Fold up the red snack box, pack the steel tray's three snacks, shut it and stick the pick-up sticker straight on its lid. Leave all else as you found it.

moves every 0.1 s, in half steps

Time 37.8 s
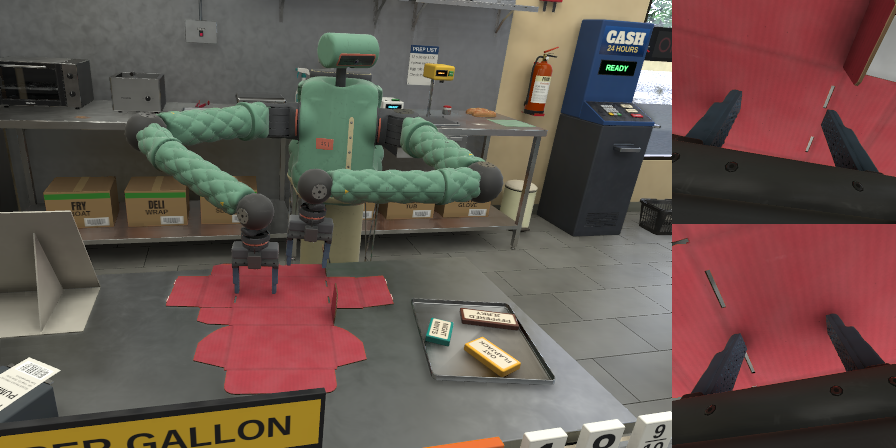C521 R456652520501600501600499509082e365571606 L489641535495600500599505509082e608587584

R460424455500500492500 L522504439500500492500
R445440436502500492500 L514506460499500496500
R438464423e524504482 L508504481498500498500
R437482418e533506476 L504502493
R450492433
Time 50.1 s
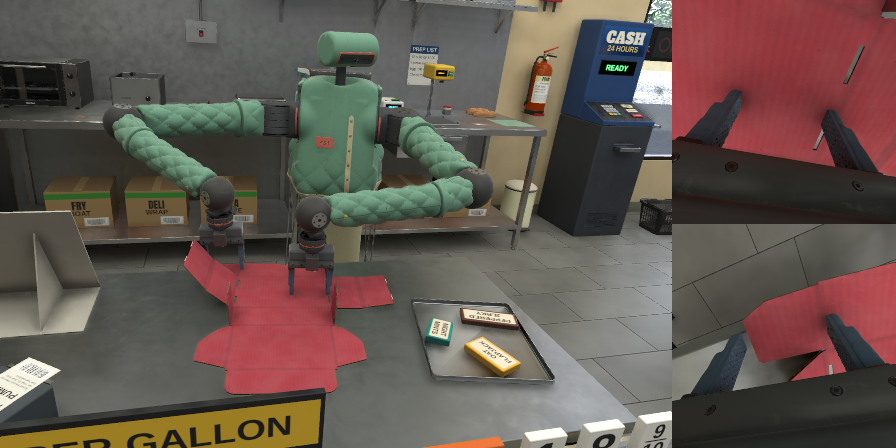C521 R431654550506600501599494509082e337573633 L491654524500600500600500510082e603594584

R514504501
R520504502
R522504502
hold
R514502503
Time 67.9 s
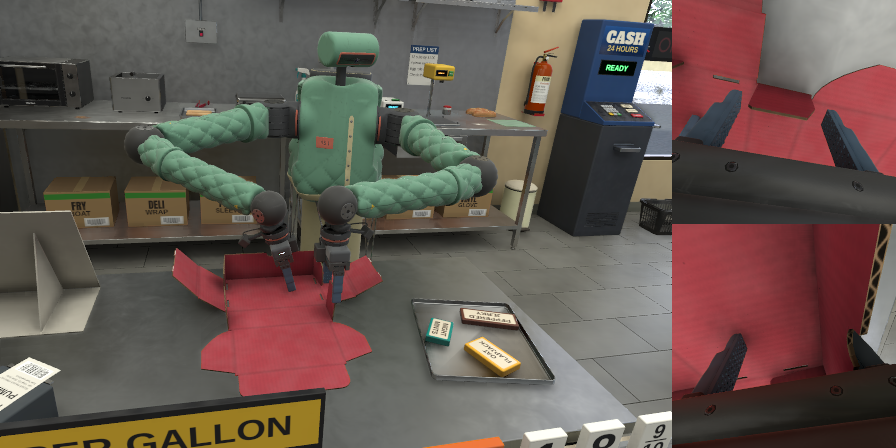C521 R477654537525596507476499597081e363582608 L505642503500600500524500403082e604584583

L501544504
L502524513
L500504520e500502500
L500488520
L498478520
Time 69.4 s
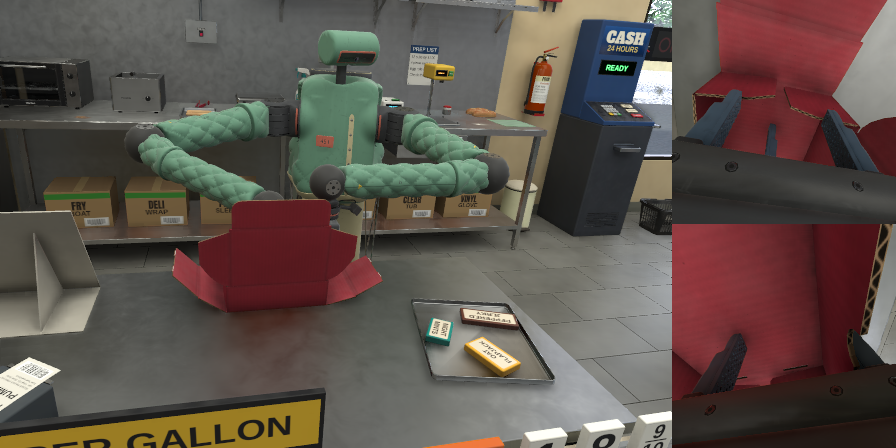C521 R477654537525596507476499597081e363582608 L499636531500600499524499403082e613583586

L494520519
R502522502 L496520509
R501506504 L496522507
R501482504
R495446505 L499522506
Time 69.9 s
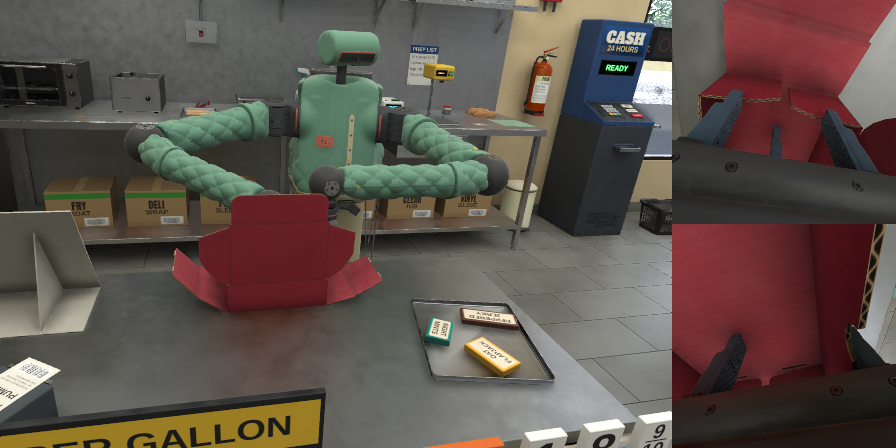C521 R477652537525596509476497597082e363582607 L498637532500600499524499403081e613583586

R489410504e501464496
R481390502504502503500e498452502
R472396499502508502500e493460507 L501522506500500500500
R443418481502526502500e478468520
R413448465502542502500e466480530 L501522506e493510496
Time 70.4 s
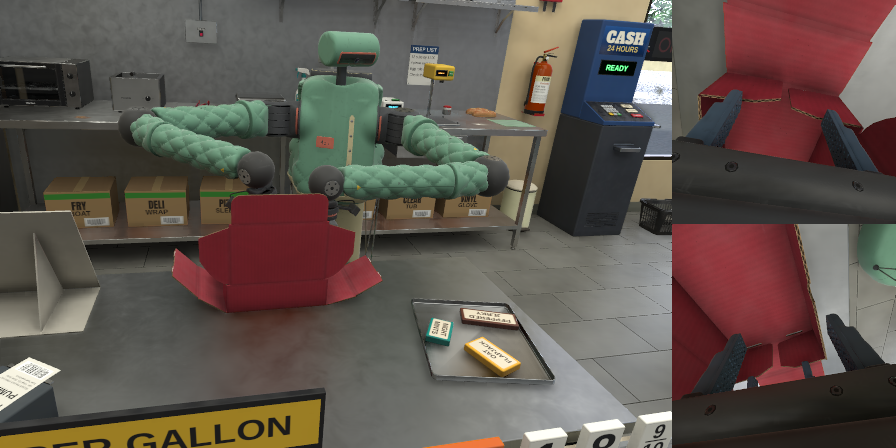C521 R469629536524597508485495599082e358570612 L498637532499600500524500403082e613584586

R397466455500554502500e462488535 Le494508499
R391470452500558502500e465490534
R389474452499558504500e470494531
R393476453499558504500e477494524
R391480452499560504500e479490524
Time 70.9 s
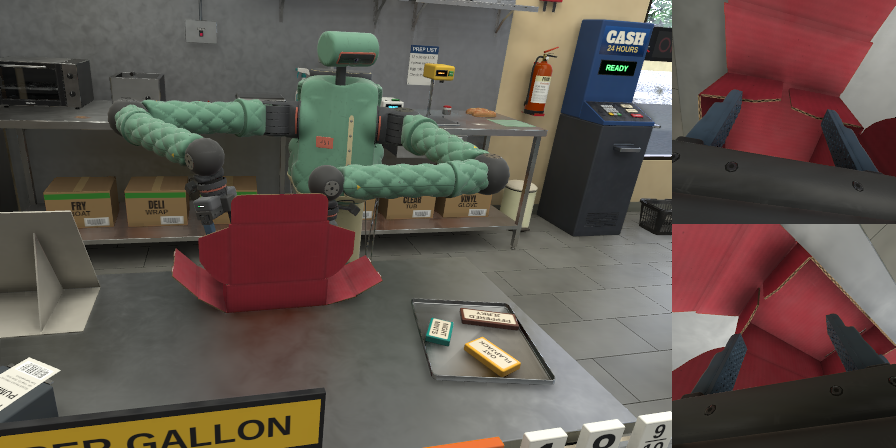C521 R437621521523597494543495590082e347566623 L498637532499600500524500403082e613583586

R387484453499560504500
R388492456499558504500
R386496455497560504500e490504510
R386500455497560504500e495498505
R390504456499560504500
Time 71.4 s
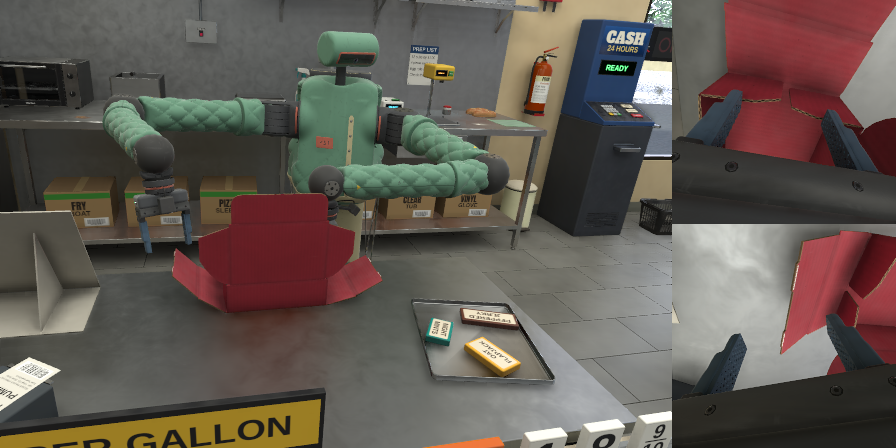C521 R408620509515598484582497558082e341564630 L498637532499600500524500403082e613583586

R410530462499556504500
R435554469499548504500
R467558479499532504500
R498544491500514502500e516514479
R506526499500506502500
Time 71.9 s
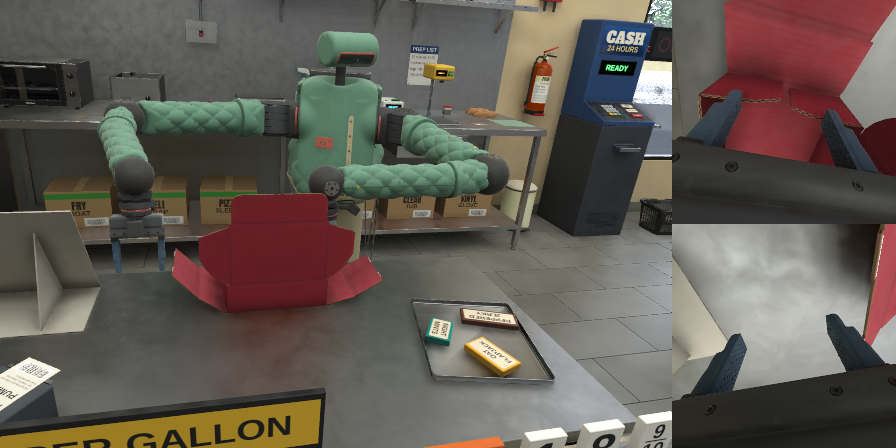C521 R393632502506598480597499525082e341568629 L498637532499600500524500403082e613583586

hold
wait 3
R504498501
hold
hold
hold
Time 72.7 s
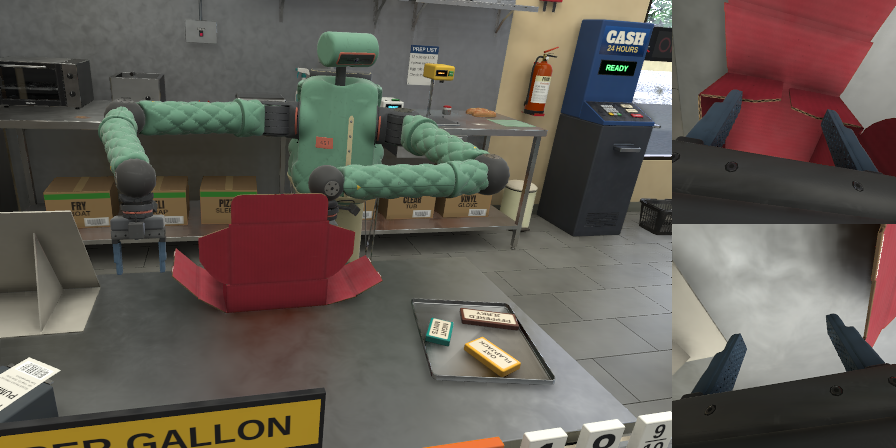C521 R394633501505598480597500524082e341568629 L498637532499600500524500403082e613583586

R526502505498500500478 L501522504498500498493
R549504510494498499500
R566486515488498498500
R575460521484500497500
R585448523484500497500e508488491
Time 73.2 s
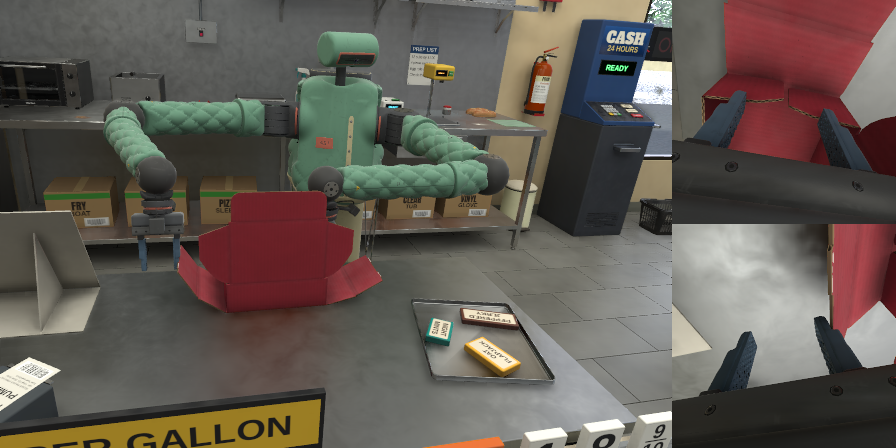C521 R406630504507596472597500524060e340567630 L498637532500600500524500403074e613583586

R589454524489500496500e513484486
R591462522489500496500e518488479
R590474522488500498500e518494479
R583486522486500497500e516500481
R577500521486498497500
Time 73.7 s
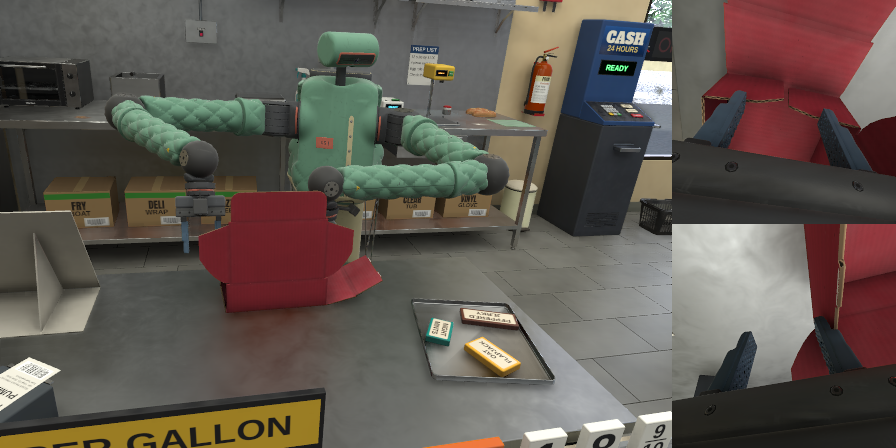C521 R427622509509592463597500524060e343563628 L498637532500600500524500403074e613583586

R568524519486498497500
R552540514489498496500
R538548512
R529548508
R521548506e519520477
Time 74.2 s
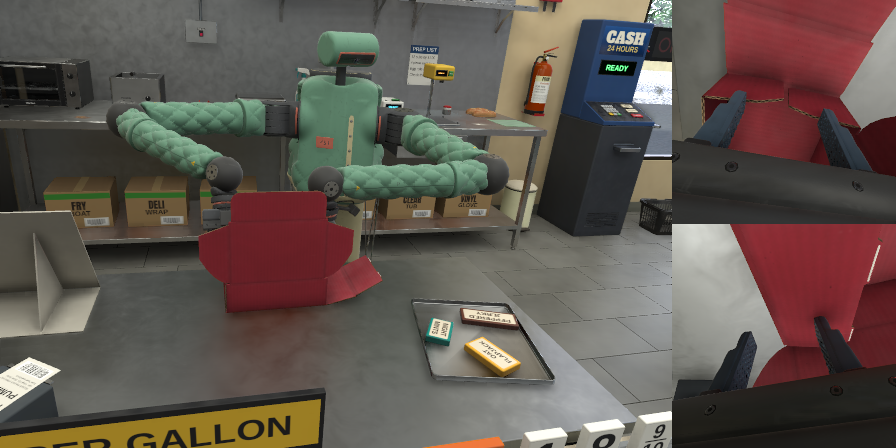C521 R442632513512588454597499524060e345569625 L498637532500600500524500403074e613583586

R513544505e516520481
R504544503e513522484
R494546501e508526489
R486544497e505522493
R482540497e505524493
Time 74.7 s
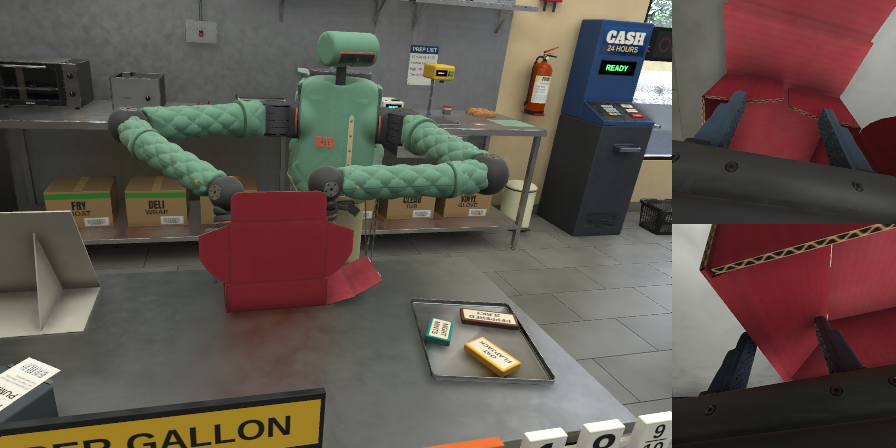C521 R443644513512588455597499525060e345572624 L498637532500600500524500403074e612583586

R486538497e505526493
R494532499e511520488
R498518500
hold
hold
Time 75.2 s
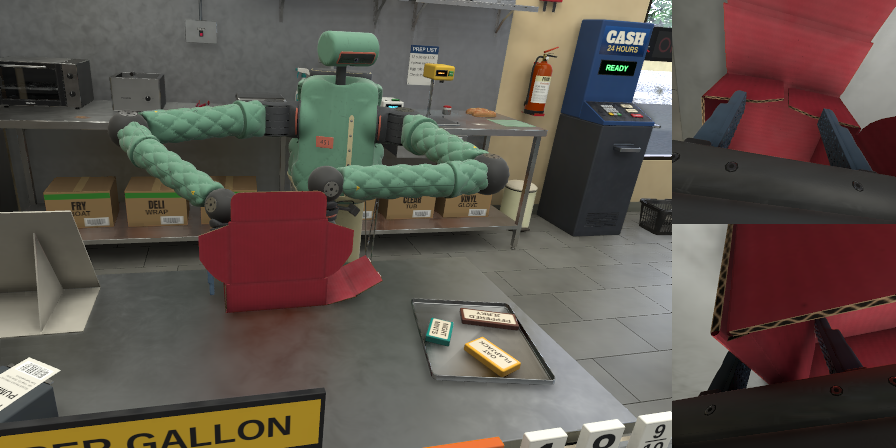C521 R441651513512588455597499525060e345576624 L498637532500600500524500403074e613582586

hold
R502498502500500502460
R502498502500500502460
R500498502500500502460
R494498499500502502465
R496500499
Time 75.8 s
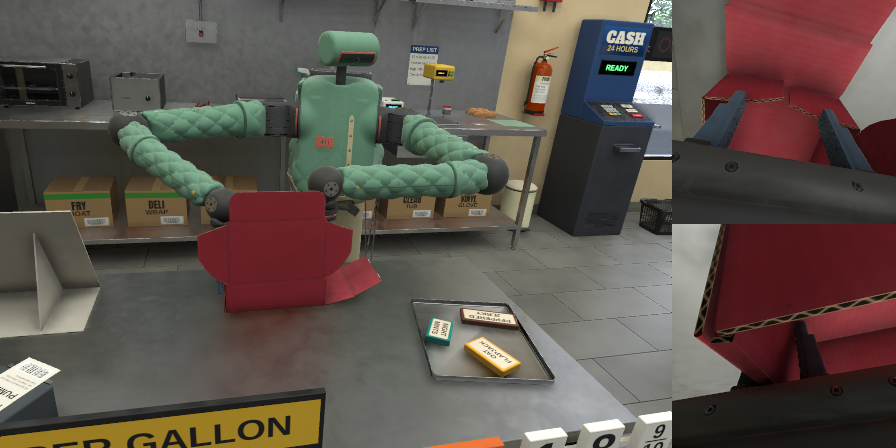C521 R441651513512588455597499524019e345576624 L498637532500600500524500403074e612583586

hold
R504506501
R506516501
R504524501
R504532501
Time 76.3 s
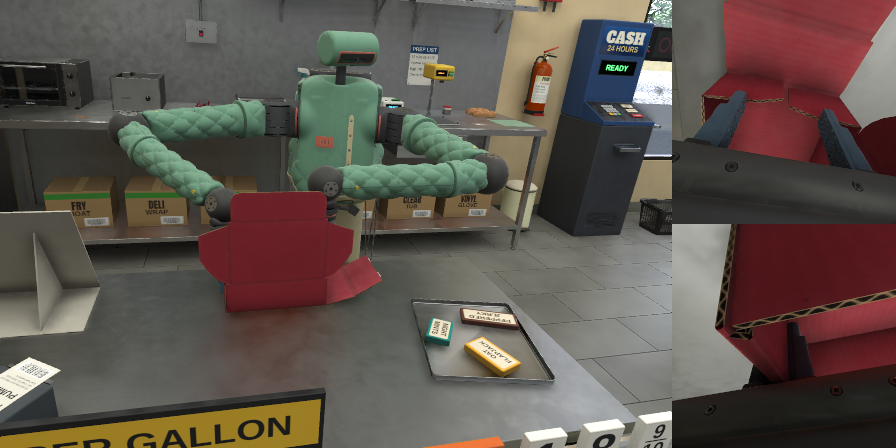C521 R440651513511588454597500524008e345576624 L497637532500600500524500403074e612583586

R504538501
hold
hold
R506538501500500498515
hold
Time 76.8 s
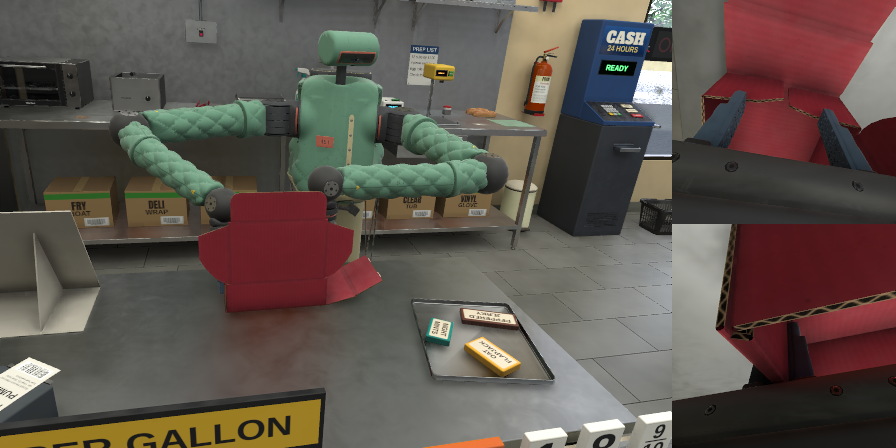C521 R440651513511588455597500524013e345576624 L498637532500600500525500403074e612583586

hold
R504526499
R505528497
R505534497494500501500
R503536496
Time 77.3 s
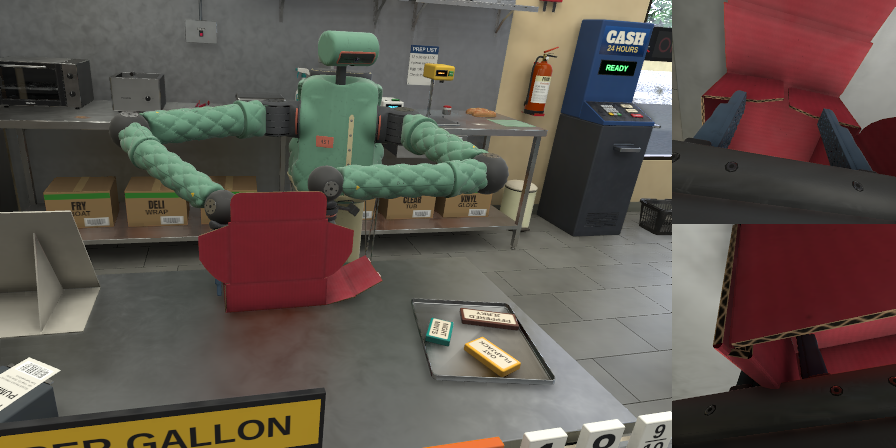C521 R440653514511590457597499525023e346577623 L498637532500600500525500403074e612583586

hold
R503532494 L503506505
R503524494 L503486505
R503520494 L505464505498486502500
R503520494 L513446509493460503500
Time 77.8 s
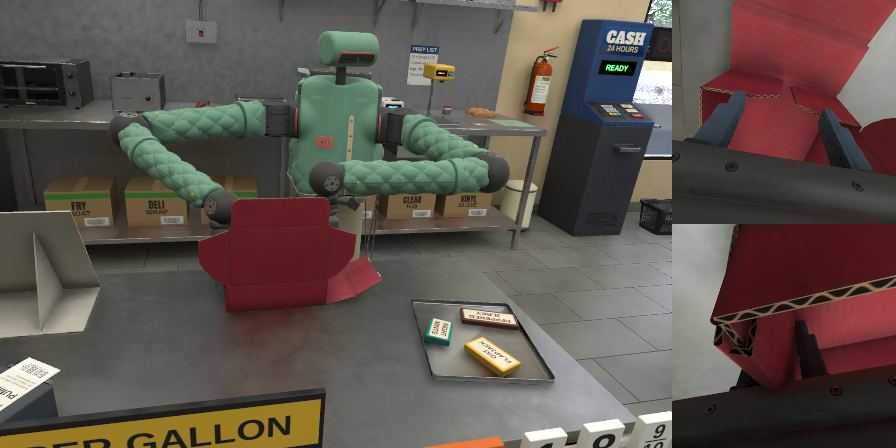C521 R440653514511590458597499525024e346577623 L498633533499600499533499406075e613582586

L520448512491438504500
L526462515491426506500
L536474515490420508500e540494516
L552478514490418508500e549490520
Re508512491 L577484515491428506500
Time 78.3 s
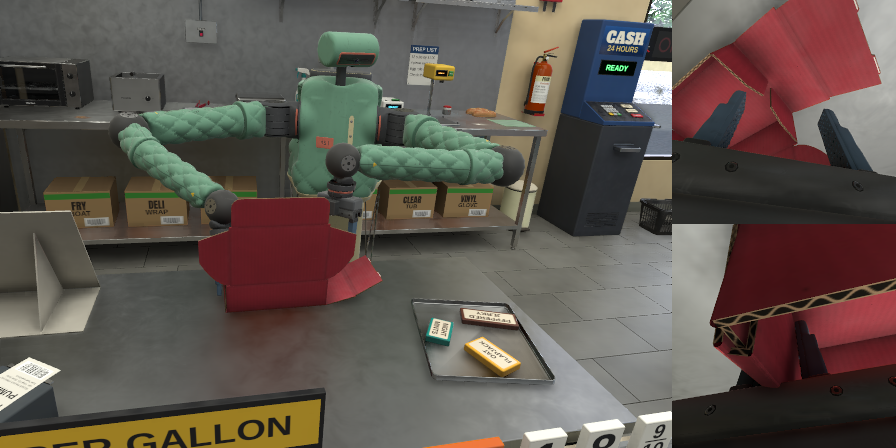C521 R440652514512590457597499525024e345577624 L508624537498599488586496450075e624577590

L603492516493438505500
L621498516493444505500
L629504517495446505500
L623506516495448503500
R503522496 L622514514493448503500e581512563
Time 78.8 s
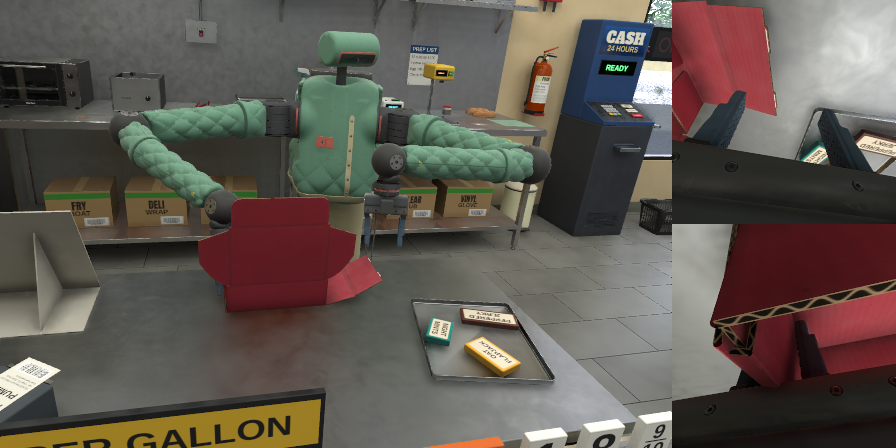C521 R440652514512589457597499525023e345576624 L541625541502598481600498501075e650579606

L596538509493454503500e565520553
L555572501497468504500e531536529
L521588496500480502500e505544507
L503570494498488500500e494534497
L497540495
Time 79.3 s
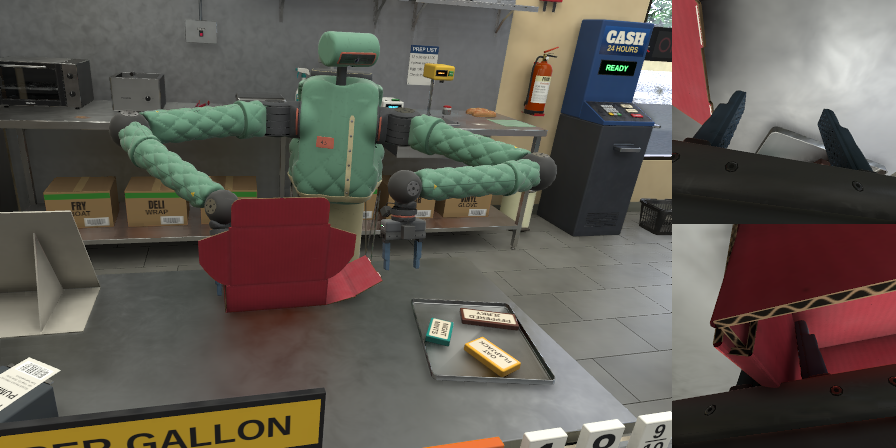C521 R440652514512589457597499525023e345576624 L552642541505598479597500524075e659586614

L498516500
L500500502500500500500
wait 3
L500498500
L498498500
L498498500
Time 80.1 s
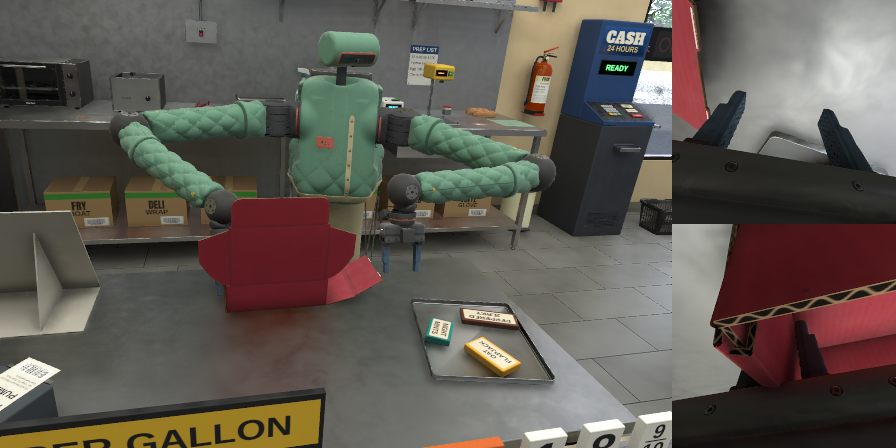C521 R440652514512589457597499525023e345576624 L551644541505598479597500524075e658587614

hold
hold
R502512498494502499497
R502504498494502499497
R502498500
R502492502
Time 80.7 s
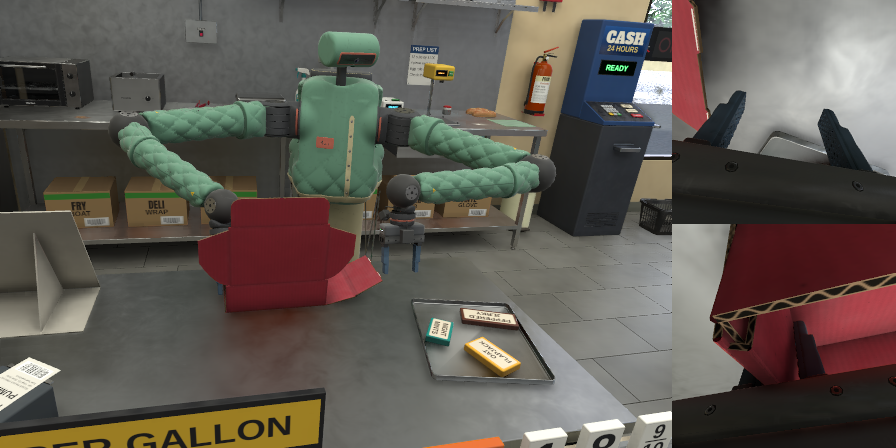C521 R440652513512589456597499525021e345576624 L551644540505598479597500524075e658587614

R502494502496502501497
R502494502
R500496502498502502497
R500498502
R500506502498500500497
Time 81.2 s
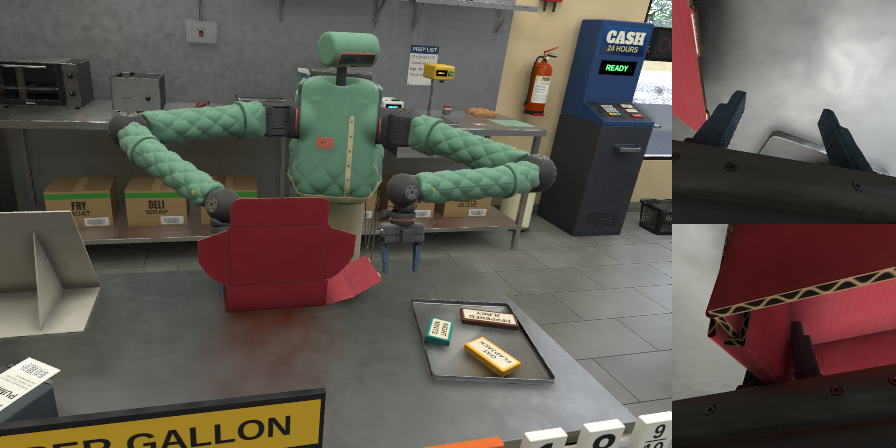C521 R440651513511589455597500524016e345576624 L551644541505598479597500524075e659587614

R502514502
R500522502498500502497
R500532502
R502538502500500500497
R502544502e511516488
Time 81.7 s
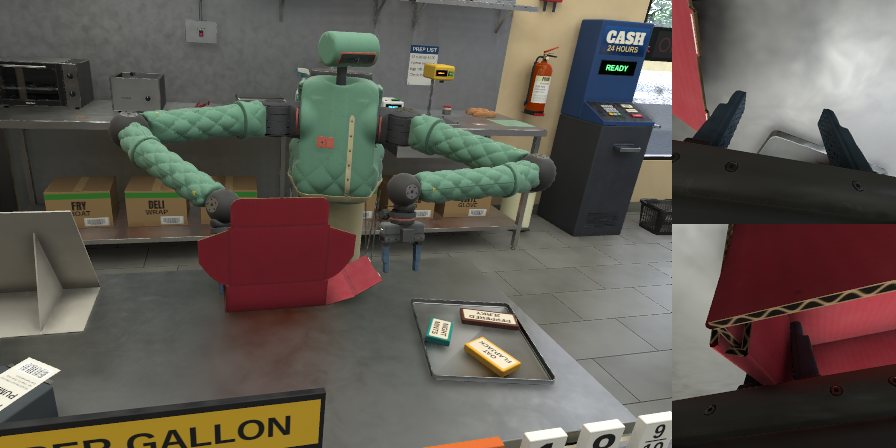C521 R440652513511588454597500524014e345577624 L551643541505598479597500524075e658587614

R500544502
hold
hold
hold
R502528502498500500493
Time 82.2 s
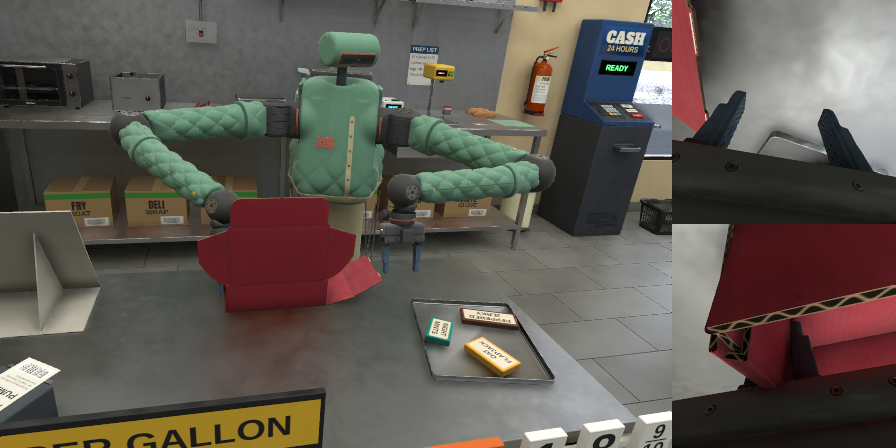C521 R440652513511588455597500523014e345576624 L551644541505598479597500524075e658588614

R502518502498500500493
R502506502498500502493
R504496503496498501495
R504494503496498499495
hold
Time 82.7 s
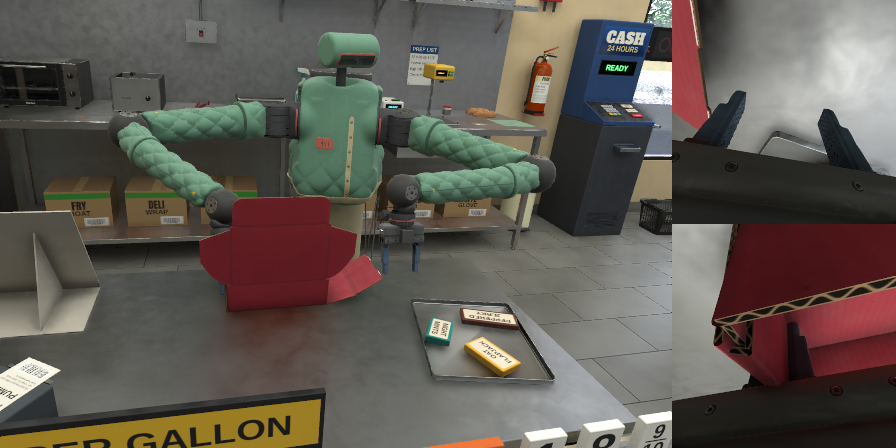C521 R440652513511589456597500524009e345576624 L551644540505598480597500524075e658588614

hold
hold
hold
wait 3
R500498502
R498498502
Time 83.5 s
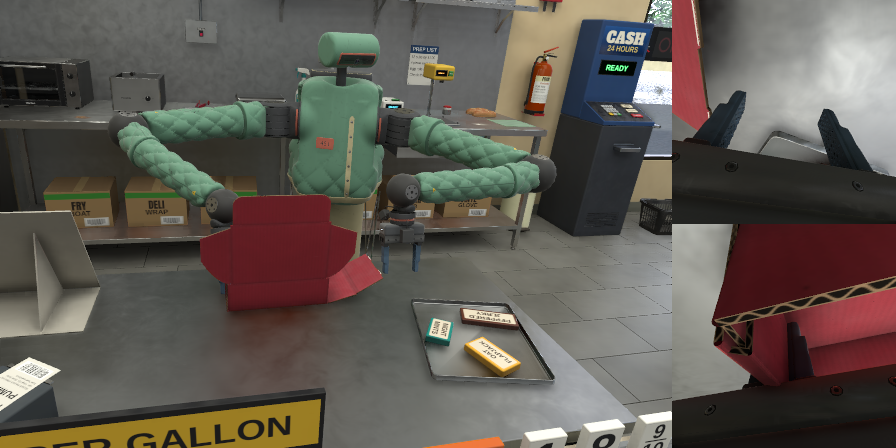C521 R440652514512588454597500524009e344576625 L551644541505598479597500524075e659587614

hold
hold
hold
R502506500500500500507
R502512500
R502518500
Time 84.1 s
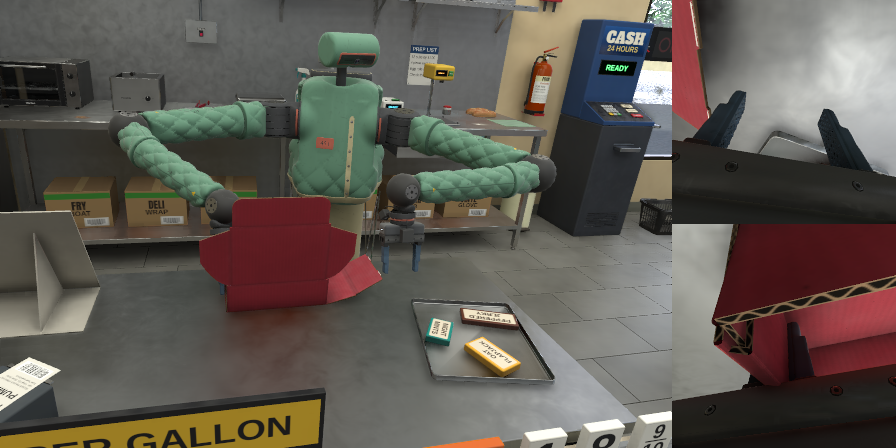C521 R440652514511589456597500524009e345576624 L551643541505598479597500524075e659587614

R502526500
R500532500
R500538500
R500540500
hold
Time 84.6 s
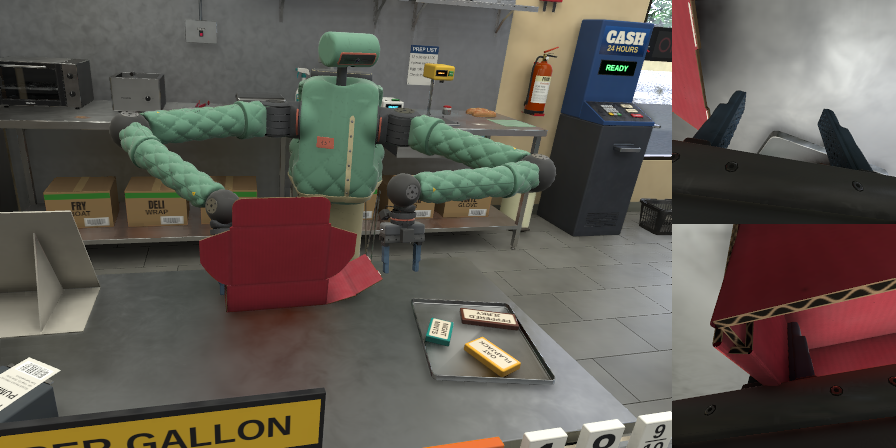C521 R440652514511589456597500524009e345577624 L551644541505598479597500524075e658588614

hold
hold
hold
R502540500494500499509
R502542500
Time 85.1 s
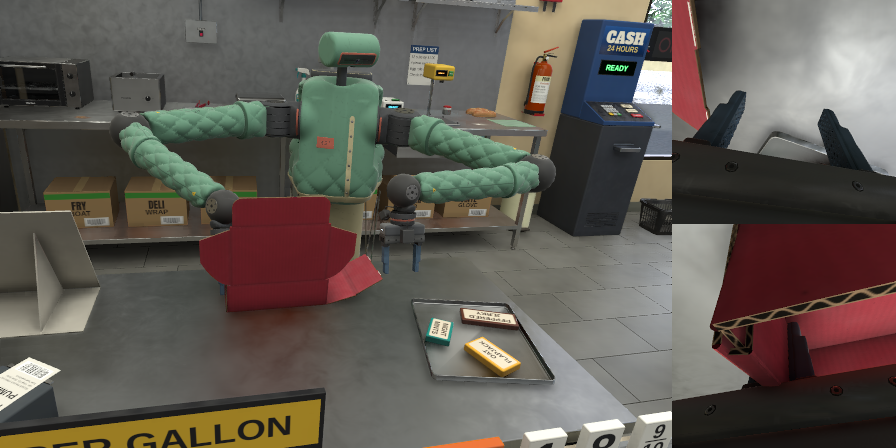C521 R440652514510589456597500524009e345577624 L551644541505598479597500524075e658588614

hold
hold
hold
hold
hold
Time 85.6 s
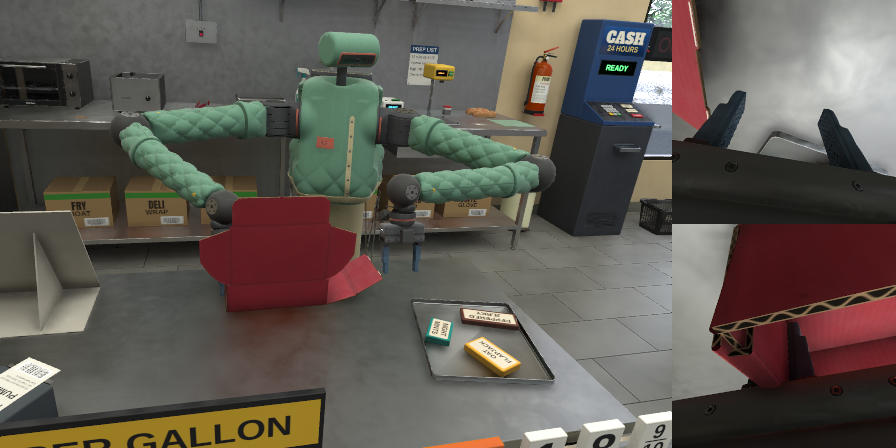C521 R440653514510590457597500524010e346577623 L551644541505598479597500524075e658588614

R500538498493500496514
hold
hold
hold
hold
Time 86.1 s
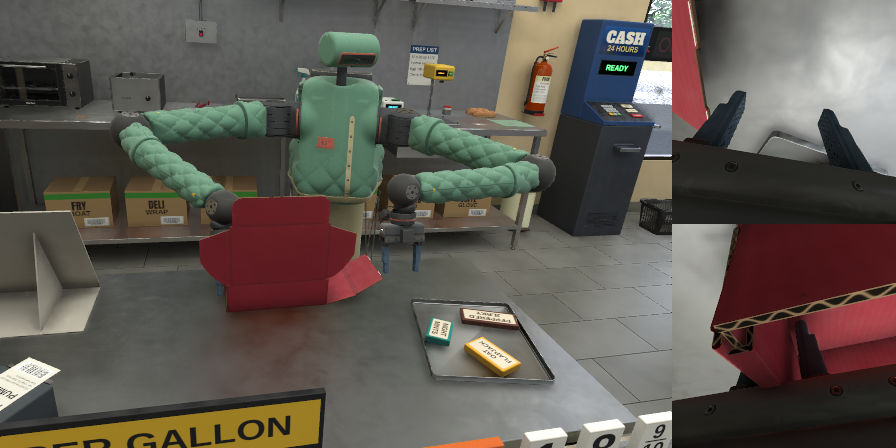C521 R440653514511590458597500524024e346577623 L551644541505598479597500524075e658588614

hold
hold
hold
hold
hold
R501530496
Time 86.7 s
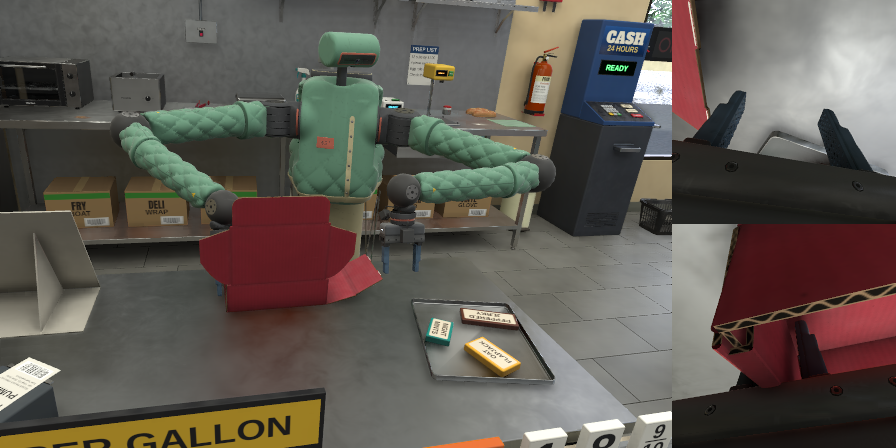C521 R440653514511590459597499524024e346577623 L551644541505598479597500524075e658588614

R501520496e503508496
R501514496e500508500
hold
R500516498
hold
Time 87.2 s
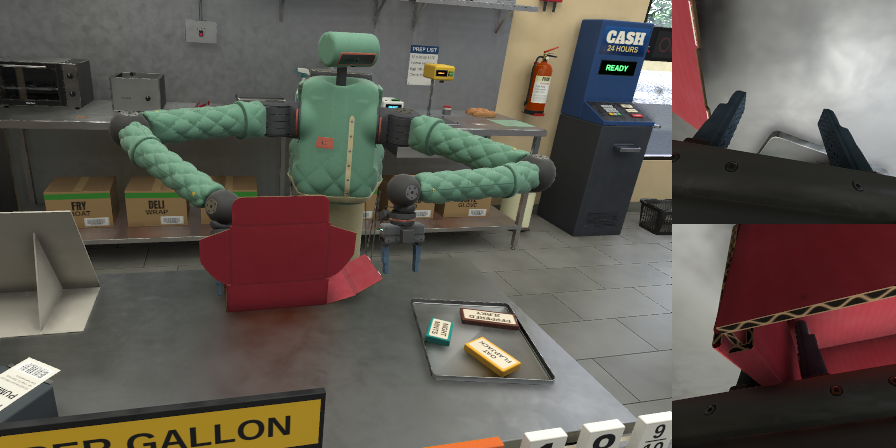C521 R440653514511590457597500524024e345576624 L551644541505598479597500524075e658587614

hold
L478508500498500500486
L456510495496500499500
L443480491496500499500
L441442488494500499500
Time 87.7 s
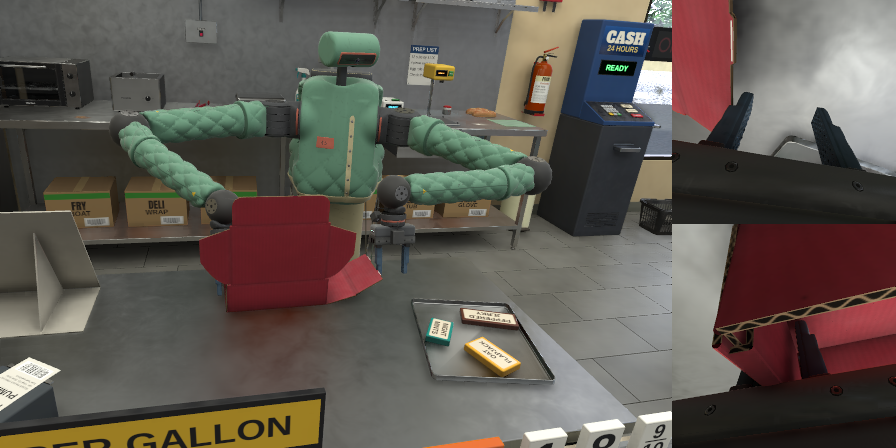C521 R440652514511590457597500524024e345576624 L544643539505597477597500524060e653588609

L435426487492500498500e447468457
L429428486490500498500
L423438485489500496500
L418448484489500496500
L410458480488500498500e420478452
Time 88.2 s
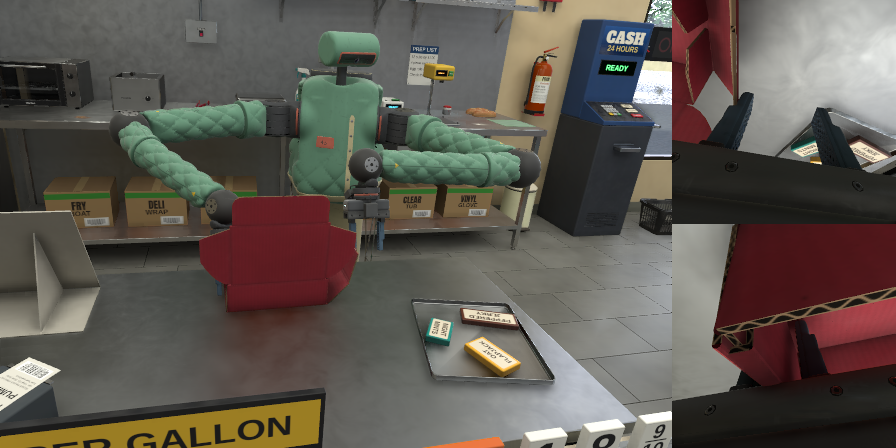C521 R440652514511590457597500524024e345576624 L524625535508595468597500525060e637580597

L412472481488500498500
L416484483486502497500
L423498485484502497500
L435518487484500497500
L449536488488500498500e449520480
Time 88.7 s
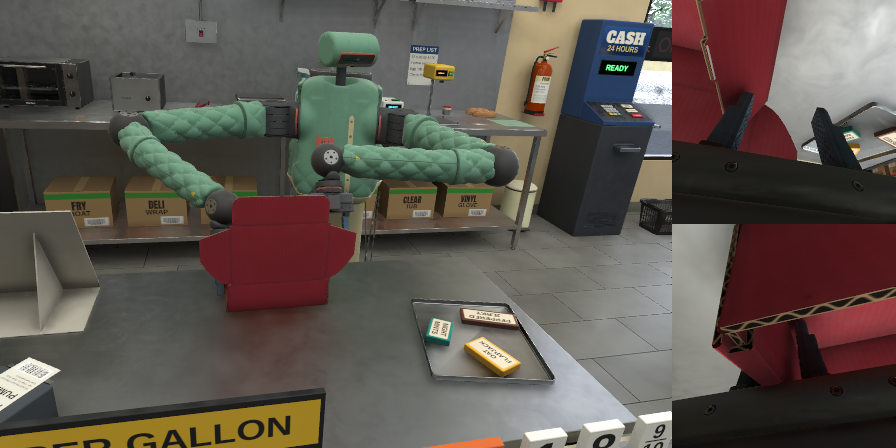C521 R440652514511590457597500524024e345576624 L503623529511589457597500525060e618577588

L463548491e458524484
Re501518494 L475550493498500500500e467528490
L482548497e475534493
L490544498e485526495
L502550502
